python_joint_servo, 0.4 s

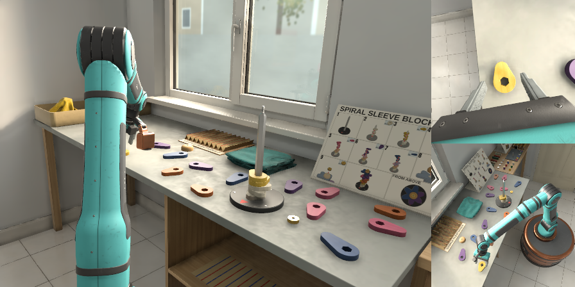R joints -54 15 99 22 49 125, 475 676 50, -5 42 -91, 99 12 0, 73. Base. Camera -186 -596 467, 66 70 -28, 73 -68 3
arm.servo_j([-0.941, 0.265, 1.733, 0.390, 0.847, 2.177])
arm.gripper.move(0.073)
base.move(0.000, 0.000, 0.000)

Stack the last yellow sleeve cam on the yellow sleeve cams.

arm.servo_j([-0.942, 0.285, 1.768, 0.410, 0.798, 2.148])
arm.gripper.move(0.049)
